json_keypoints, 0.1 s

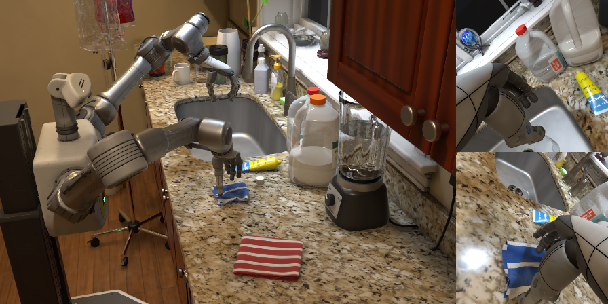R 500 -191 970, -2 -3 -100, 51 86 -3, 99, tips 9 -7 134, 25 121 130, 7 95 135, -11 108 131. L 563 101 1133, 2 0 -100, -100 6 -2, 40, tips 14 -23 134, 25 -79 135, 6 -79 135, -11 -79 131. Camera 236 -1498 1730, 19 88 -44, 97 -22 -3
{"right": {"points": [502.4, -187.4, 1089.5, 469.5, -241.9, 971.6, 530.6, -139.9, 967.5], "thumb": [9.2, -7.0, 133.5], "index": [24.9, 121.2, 130.3], "middle": [6.6, 95.1, 135.3], "ring": [-11.4, 107.7, 131.1]}, "left": {"points": [561.0, 101.4, 1252.6, 532.9, 102.9, 1132.0, 593.3, 99.3, 1133.1], "thumb": [14.0, -22.5, 134.0], "index": [25.1, -79.2, 134.9], "middle": [6.2, -79.2, 135.0], "ring": [-11.2, -79.2, 131.3]}}

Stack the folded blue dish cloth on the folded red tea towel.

{"right": {"points": [509.6, -168.2, 1088.6, 488.4, -220.1, 970.5, 527.1, -123.8, 966.9], "thumb": [10.2, -1.0, 133.5], "index": [24.9, 110.2, 135.3], "middle": [6.6, 85.1, 135.3], "ring": [-11.4, 98.7, 131.1]}, "left": {"points": [560.7, 101.2, 1252.7, 532.5, 102.7, 1132.2, 593.1, 99.2, 1133.3], "thumb": [14.1, -22.0, 133.5], "index": [24.4, -80.0, 135.1], "middle": [6.9, -79.0, 134.6], "ring": [-11.1, -78.6, 131.8]}}
